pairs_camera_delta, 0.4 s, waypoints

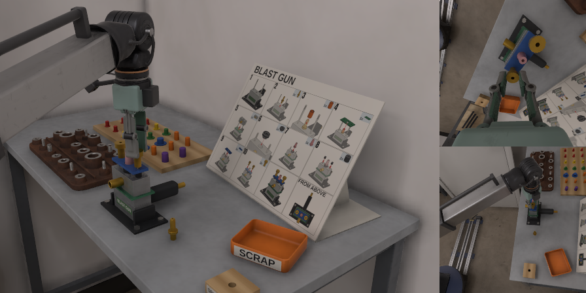R -166 1 942, -1 93 37, 29 -35 89, 24. Camera 522, 1 -93 -37

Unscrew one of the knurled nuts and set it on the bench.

position x=+0 y=-1 z=-1 rotation rx=+0.4 ry=-59.4 rz=-23.9 grip=-24
